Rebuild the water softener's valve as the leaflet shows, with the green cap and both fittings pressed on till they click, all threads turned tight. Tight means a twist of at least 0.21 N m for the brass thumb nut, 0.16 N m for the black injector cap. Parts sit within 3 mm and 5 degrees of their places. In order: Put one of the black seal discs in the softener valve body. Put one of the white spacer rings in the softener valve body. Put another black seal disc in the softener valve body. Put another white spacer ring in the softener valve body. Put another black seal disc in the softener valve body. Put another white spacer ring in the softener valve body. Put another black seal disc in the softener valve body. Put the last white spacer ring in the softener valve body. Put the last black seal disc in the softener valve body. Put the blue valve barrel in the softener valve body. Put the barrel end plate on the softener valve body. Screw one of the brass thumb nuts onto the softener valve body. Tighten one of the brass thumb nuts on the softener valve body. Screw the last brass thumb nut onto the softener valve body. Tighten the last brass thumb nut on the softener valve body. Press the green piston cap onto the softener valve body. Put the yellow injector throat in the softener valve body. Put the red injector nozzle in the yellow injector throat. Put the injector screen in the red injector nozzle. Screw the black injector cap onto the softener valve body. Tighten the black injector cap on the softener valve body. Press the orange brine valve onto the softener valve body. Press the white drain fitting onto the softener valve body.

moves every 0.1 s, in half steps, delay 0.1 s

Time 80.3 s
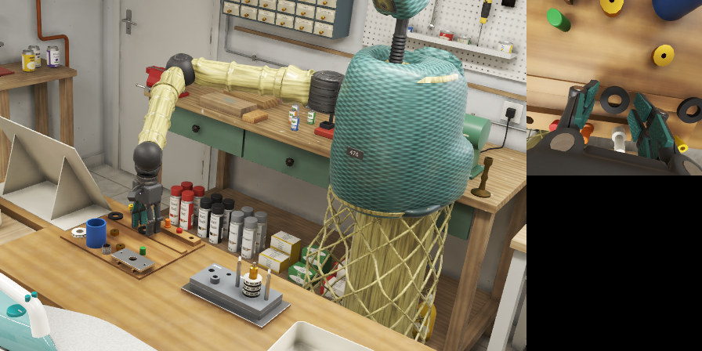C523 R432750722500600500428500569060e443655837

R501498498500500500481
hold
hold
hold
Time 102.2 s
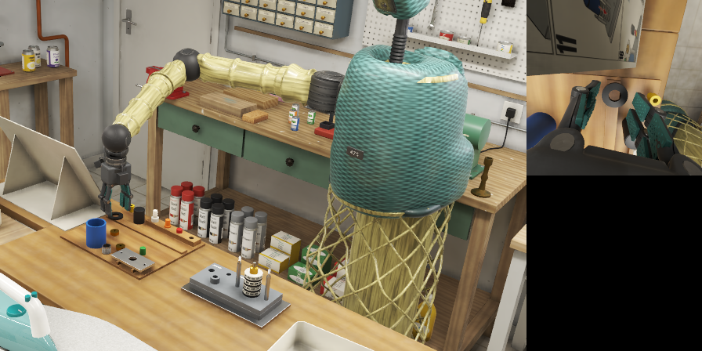C523 R404744741500600500575500566056e447653849

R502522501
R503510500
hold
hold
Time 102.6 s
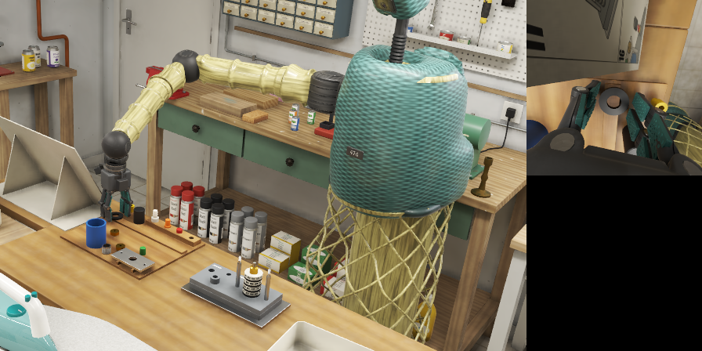C523 R404750742500600500575500566056e446654848

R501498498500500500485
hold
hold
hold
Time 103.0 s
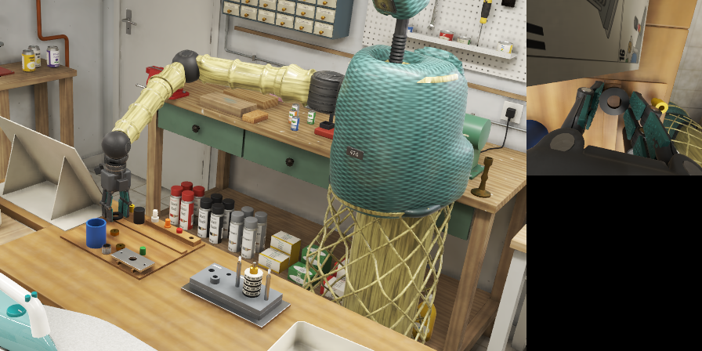C523 R404750742500600500575500566046e446654848

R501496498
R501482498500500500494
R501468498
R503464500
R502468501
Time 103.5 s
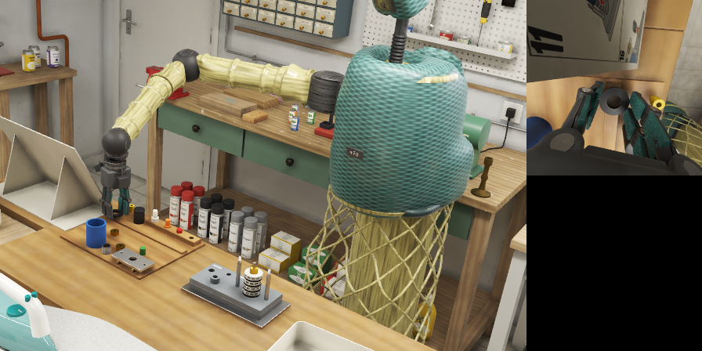C523 R404747741500600500575500566045e446653849

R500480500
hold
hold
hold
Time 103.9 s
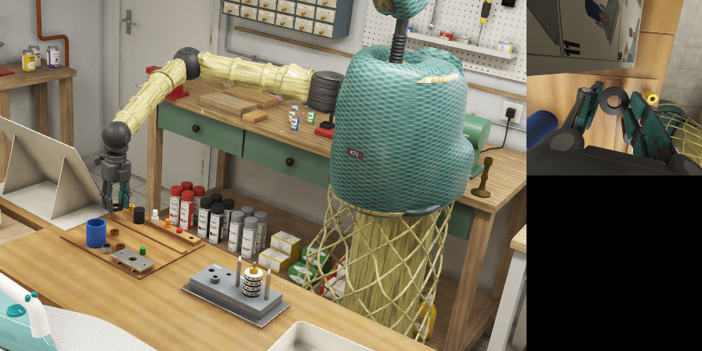C523 R404742741500600500575500566045e447652849

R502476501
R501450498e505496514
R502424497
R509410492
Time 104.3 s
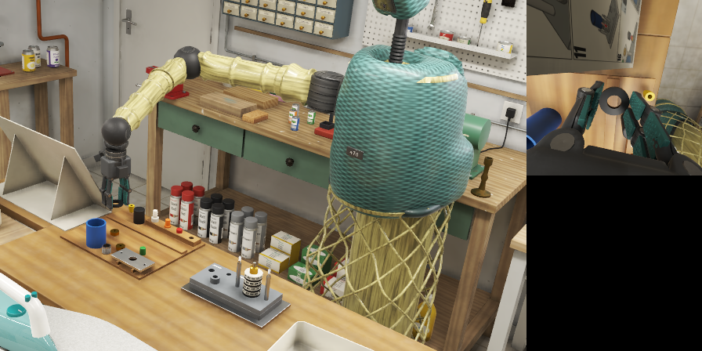C523 R404737741500600500575500566045e447652851

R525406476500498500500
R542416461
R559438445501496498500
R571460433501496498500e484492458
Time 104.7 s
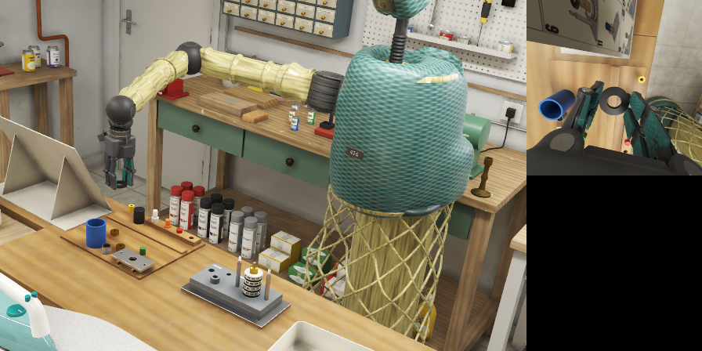C523 R409718737499600499575501567045e448647851

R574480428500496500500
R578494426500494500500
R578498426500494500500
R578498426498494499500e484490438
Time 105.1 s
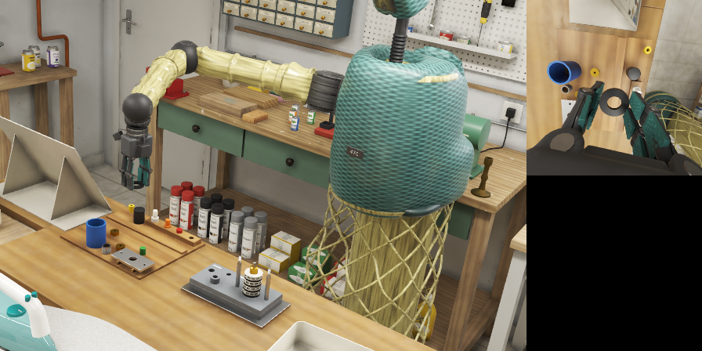C523 R423713724499600500573500569045e444645841

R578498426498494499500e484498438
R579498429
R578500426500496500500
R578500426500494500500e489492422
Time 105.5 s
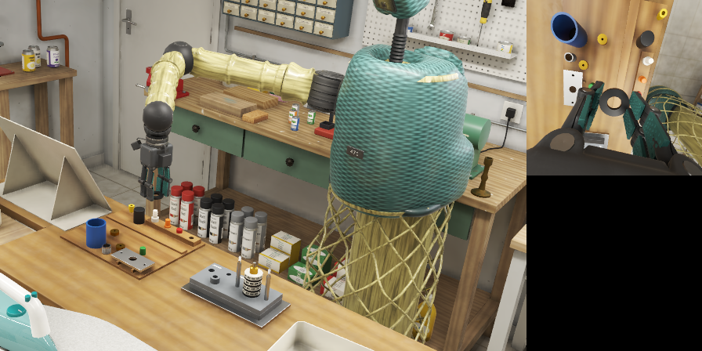C523 R442713706499600500570500572045e441643826

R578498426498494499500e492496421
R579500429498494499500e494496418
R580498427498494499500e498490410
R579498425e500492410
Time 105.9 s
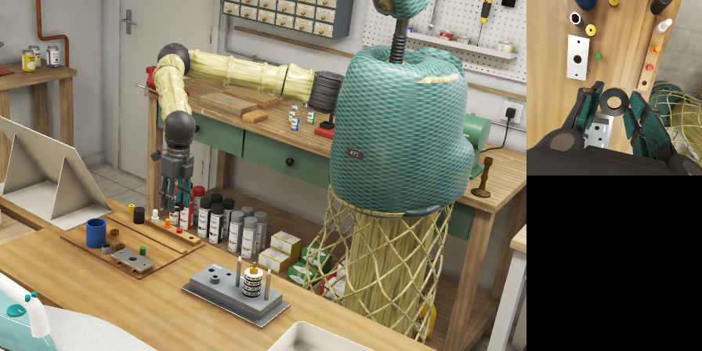C523 R459713691500600500566500575045e439641808

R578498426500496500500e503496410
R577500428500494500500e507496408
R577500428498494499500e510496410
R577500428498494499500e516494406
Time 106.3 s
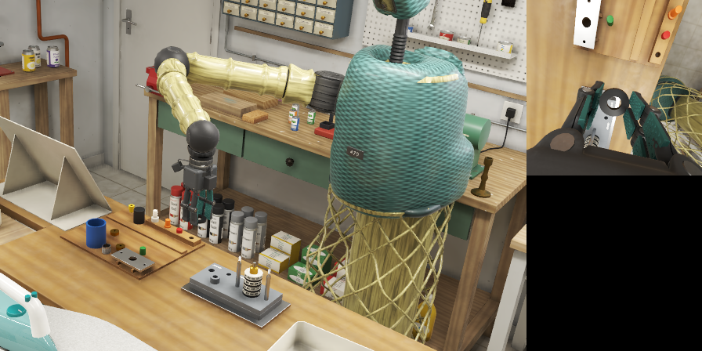C523 R477713675499600500563500577045e440639788

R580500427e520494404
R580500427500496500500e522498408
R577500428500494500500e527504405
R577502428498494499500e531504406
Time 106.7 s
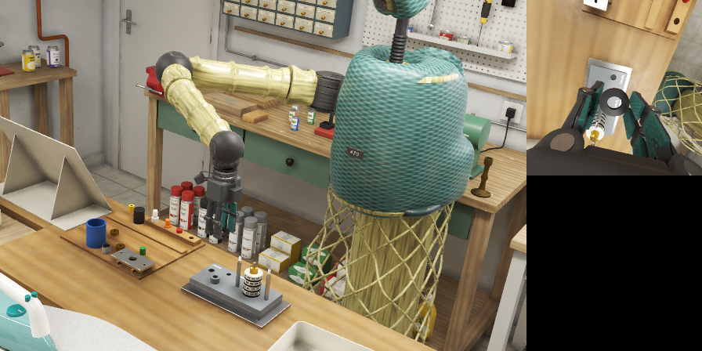C523 R494713659500600500561500579045e444638767

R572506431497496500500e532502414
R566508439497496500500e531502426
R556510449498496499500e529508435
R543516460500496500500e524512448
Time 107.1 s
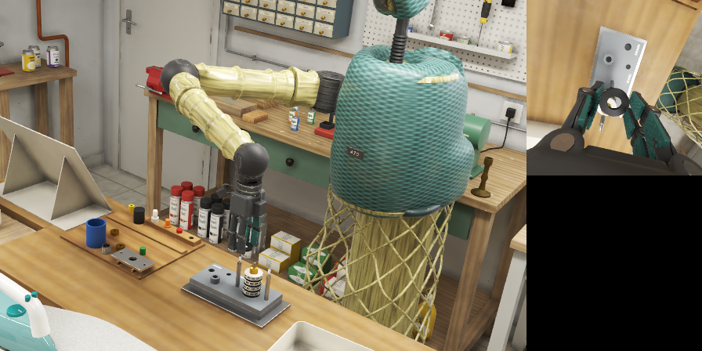C523 R508714646500600500558500581045e451639748

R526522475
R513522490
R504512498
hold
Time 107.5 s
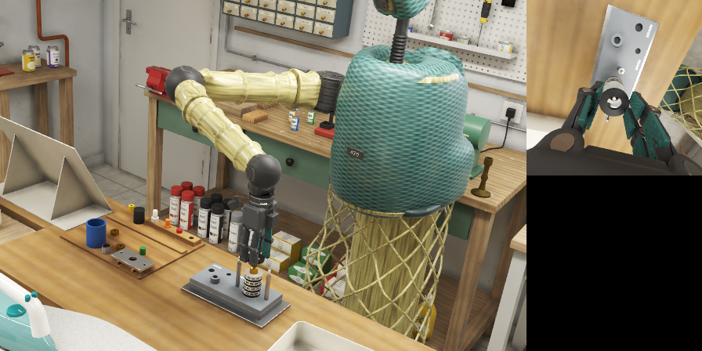C523 R516718638500600501556500583045e455641739

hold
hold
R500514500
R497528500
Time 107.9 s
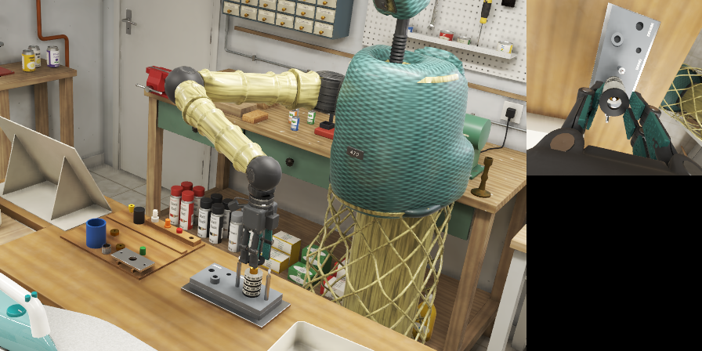C523 R516719638500600500556500583045e455641739

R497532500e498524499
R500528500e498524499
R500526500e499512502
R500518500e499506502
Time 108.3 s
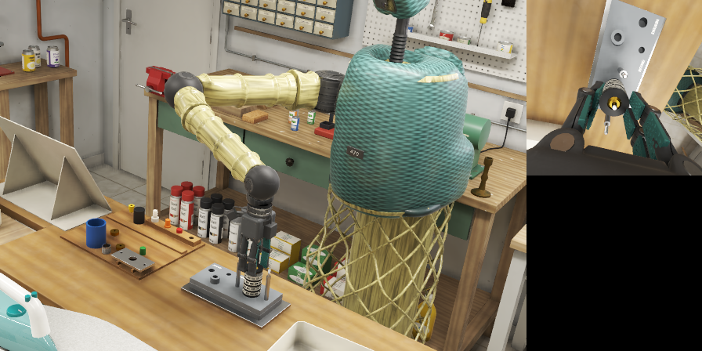C523 R516726638500600500556500583045e455645739

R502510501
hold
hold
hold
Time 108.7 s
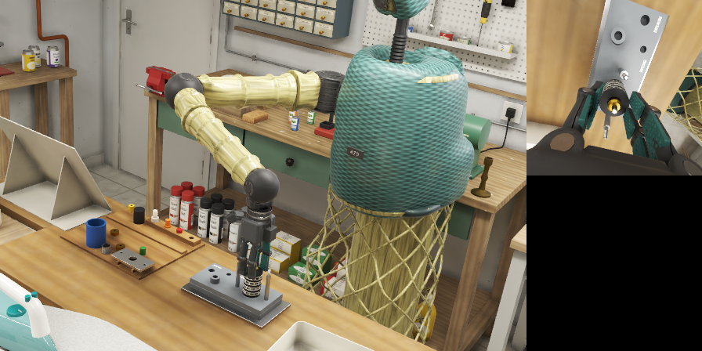C523 R516727638500600500556500583045e455646739

R500500500500500500511
hold
hold
hold
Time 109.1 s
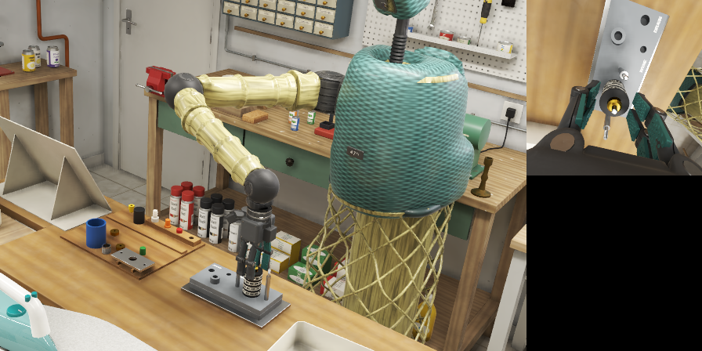C523 R516728638500600500556500583056e455646739

R500496500
R500478500
R497454500
R483438510e490472523
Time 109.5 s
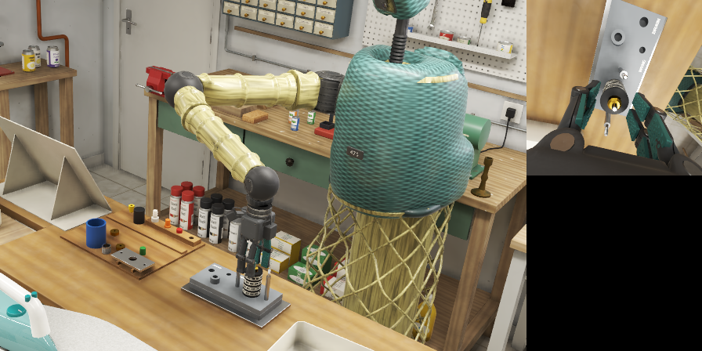C523 R515726638500600500556500583056e455645739

R462438521e481474541
R436456535e474482558
R416478545500500500514e469492571
R408494548e467500580
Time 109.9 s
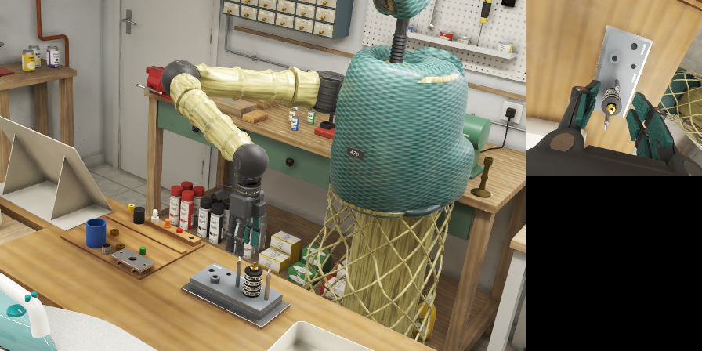C523 R505713644500600500556501583056e451639747

R408498548e471500578
R408498548e474504578
R408498548e479504572
R408500548e481502571
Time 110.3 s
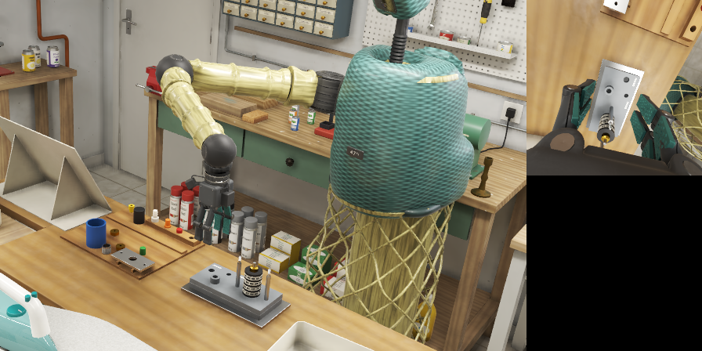C523 R485713654500600499556501583070e444639765

R408500548e485502566
R408500548e487504568
R408498548e489504564
R408498548e491504561
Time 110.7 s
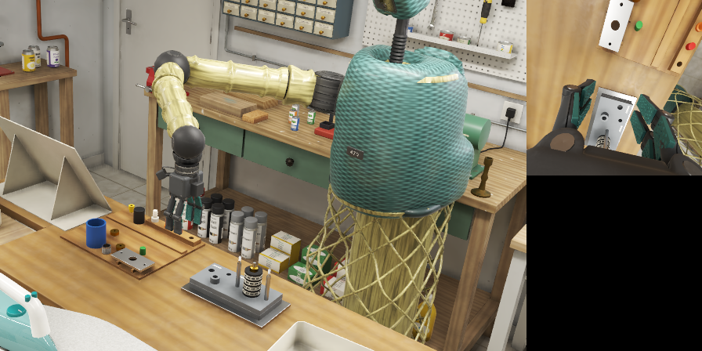C523 R467713664500600499556500583070e440640780

R408500548e493506562
R408500548e495506556
R407500550502500501500e497502550
R410500550e498504546
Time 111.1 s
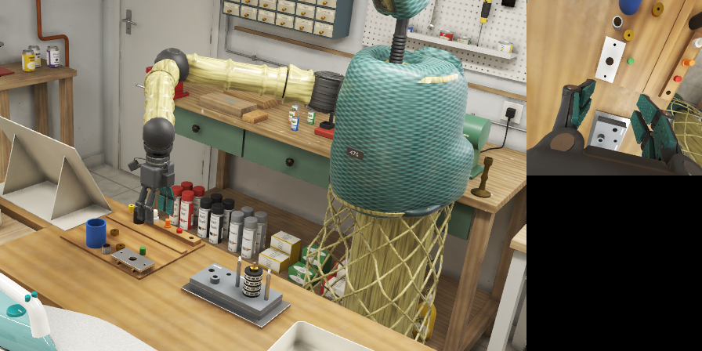C523 R443713676500600499556500583070e439642794

R411500548e499504544
R408500548e500504540
R408502548e500510540
R409508547500498500500e500508533
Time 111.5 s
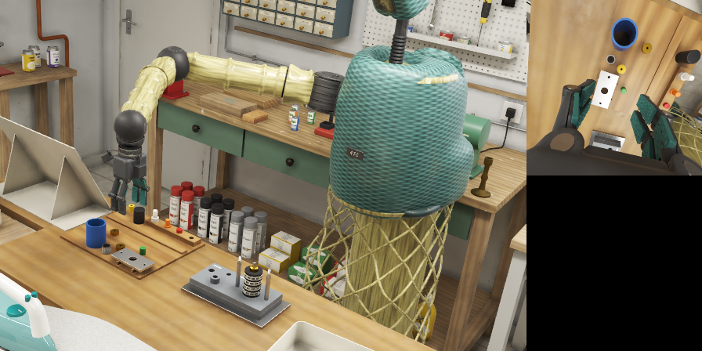C523 R423713686500600500556500583070e438642804

R411518548e501508528
R420528543e500514520
R433536535e499518512
R454544525e500518510
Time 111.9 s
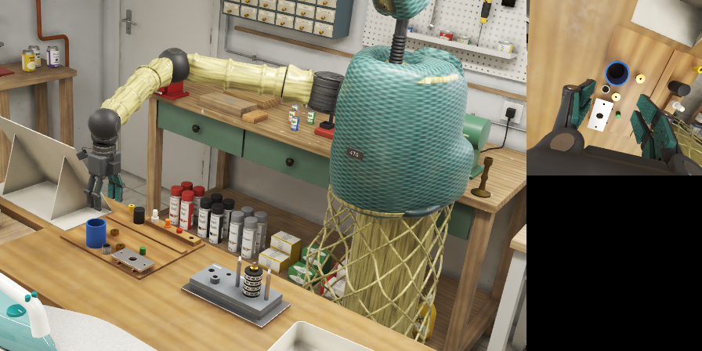C523 R406717695501600500555500583070e438645810

R474548515e499522502
R489540504
R499530502
R503514500
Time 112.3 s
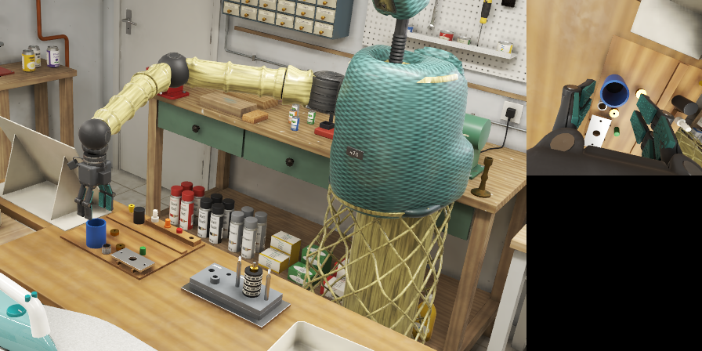C523 R398727699501600500555500583070e438649811

hold
hold
R503500500
hold
R503500500
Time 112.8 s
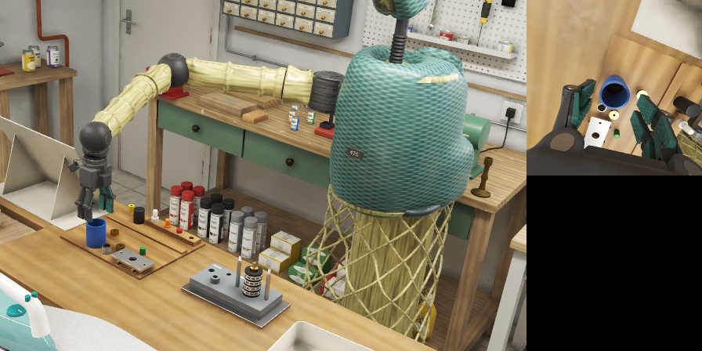C523 R399729699500600500555500583070e438650811

hold
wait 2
R503518500
R503536500
R503542500
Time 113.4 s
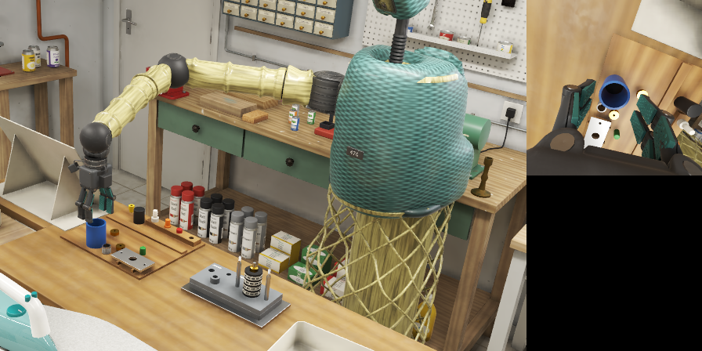C523 R399730699500600500555500583070e438650811

R503538500
R503530500e498516496
R502520501e498512496
R500510500e501506498
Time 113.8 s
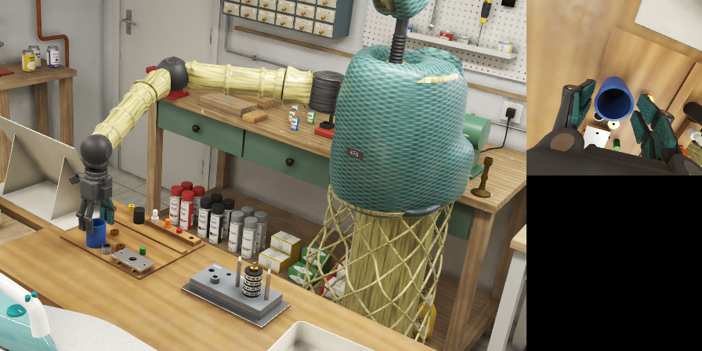C523 R399738699500600500555500583070e438653809

Re500502500
hold
R502498501500500500481
hold
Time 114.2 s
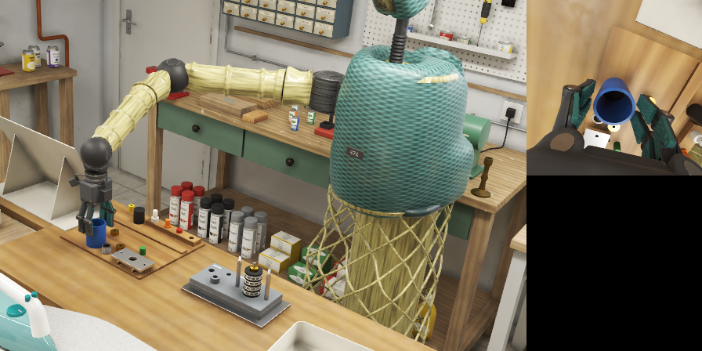C523 R399740699500600500555500583070e438654809

hold
R501498498
R501496498
R501482498
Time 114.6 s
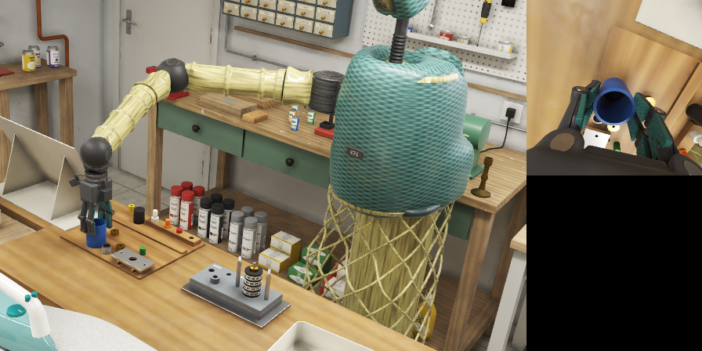C523 R399740699500600500555500583055e438654809

R501468498500500500494
R503464500
R503468500
R501480498
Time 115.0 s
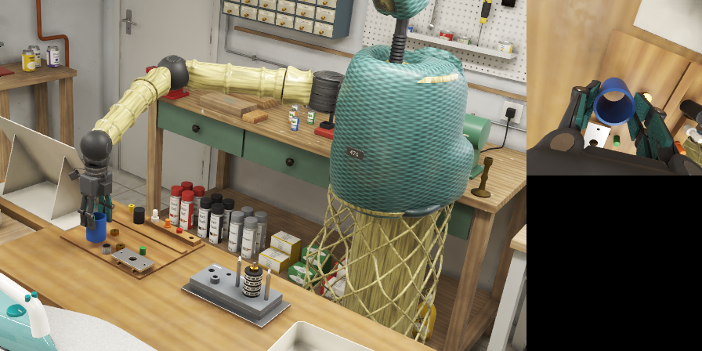C523 R399734699500600500555500583055e438651810

hold
hold
hold
R502474501e501498508
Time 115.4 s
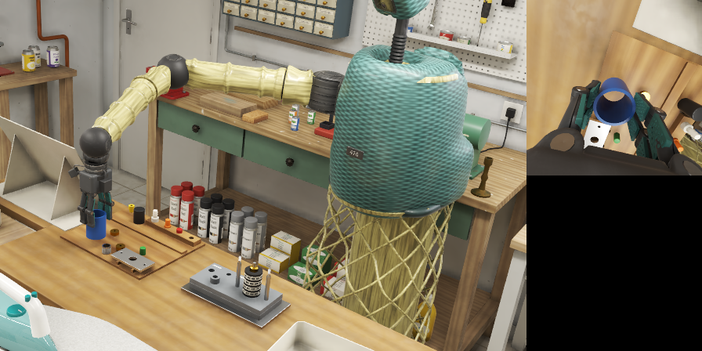C523 R399733699500600500555500583055e438650810

R503446500e501486508
R504418498e501474506
R509404494e502466507
R528404486e501468498
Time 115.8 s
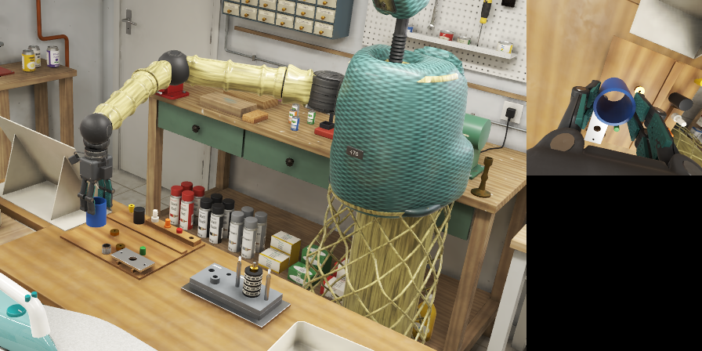C523 R399720699500600499555500583055e438647812

R546412475
R569434462
R586456452e501480476
R596478450e500488470
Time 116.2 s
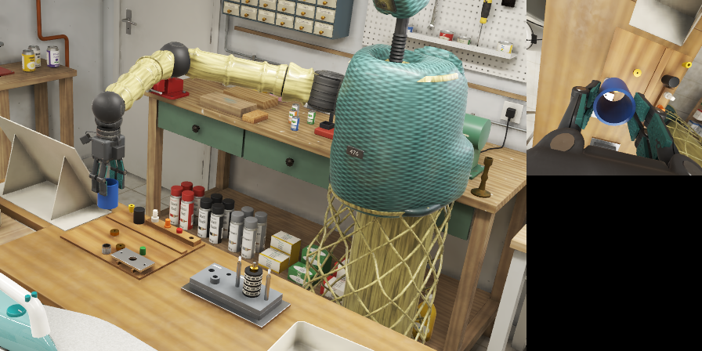C523 R411703693500600499555500583055e439640811

R596492450e499492464
R597498448500502500500e500492460
R597500448e501494453
R597498448e501494456
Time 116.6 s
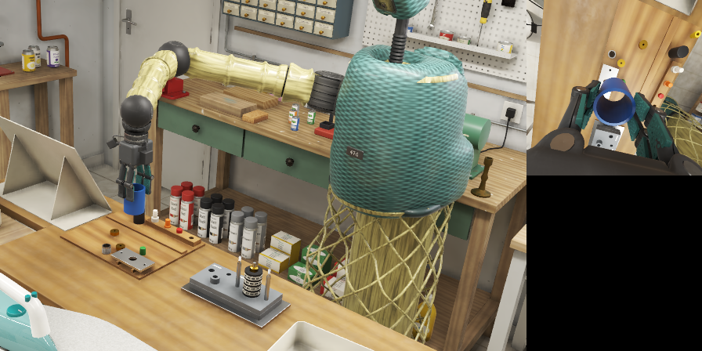C523 R432702682499600500556500583055e439638803

R599496449e503492447
R599500449e504494445
R597500448e505496444
R597498448e508492436
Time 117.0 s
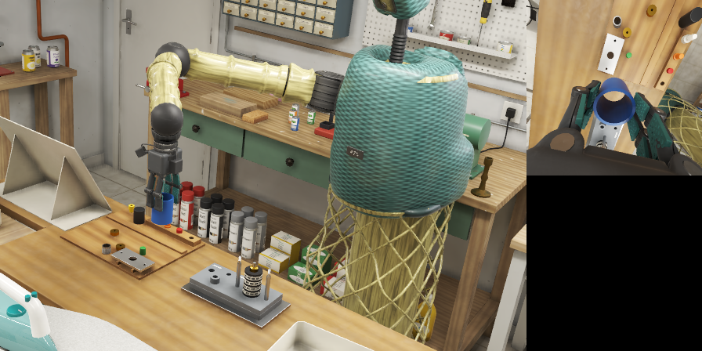C523 R454701671499600500556500583055e440636792

R599500449e511490433
R599500449e512490434
R597498448e515494431
R596498450e518496426
